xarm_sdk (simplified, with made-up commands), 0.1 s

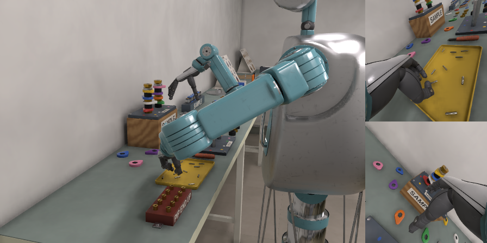R 542 -360 220, 0 0 -100, 99 17 0, 96, tips 15 -12 123, 21 106 124, 4 106 125. L 447 18 25, -19 -28 -94, -83 56 0, 4, tips 17 -33 106, 18 -61 107, 6 -43 74. Base. Camera 30 1143 517, 32 -92 -25, -94 -33 0
right.set_servo_cartesian([541.6, -359.8, 219.9, -179.9, 0.0, 99.9])
right.set_gripper_position(850)
right.move_thumb(15.0, -12.0, 123.1)
right.move_index(21.2, 105.6, 124.3)
right.move_middle(4.1, 106.3, 125.3)
left.set_servo_cartesian([446.6, 17.6, 24.6, -179.9, -19.9, -124.0])
left.set_gripper_position(37)
left.move_thumb(17.4, -33.0, 106.0)
left.move_index(18.0, -60.9, 107.4)
left.move_middle(6.3, -43.4, 74.4)
base.move(0.0, 0.0, 0.0)

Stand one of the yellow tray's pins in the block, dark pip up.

right.set_servo_cartesian([541.4, -360.0, 219.6, -179.9, 0.0, 99.9])
left.set_servo_cartesian([442.3, 12.5, 12.2, -180.1, -19.9, -122.5])
left.set_gripper_position(41)
left.move_thumb(17.4, -32.9, 106.0)
left.move_index(17.3, -61.5, 107.6)
left.move_middle(6.2, -44.0, 74.1)
base.move(-0.2, 0.0, 0.0)
